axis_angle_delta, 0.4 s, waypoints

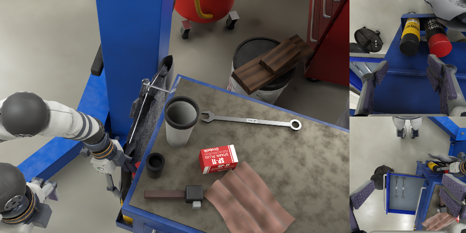R 281 0 1201, 0 0 -100, 0 100 0, 120. L 367 261 837, 39 -16 -91, 15 98 -11, 77. Camera 523 -158 2023, -4 49 -87, 97 21 7

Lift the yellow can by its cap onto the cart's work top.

right position: 0.0 0.0 0.0
left position: -0.8 0.1 -4.5; rotation: 0.35 -0.66 -0.67 12.0
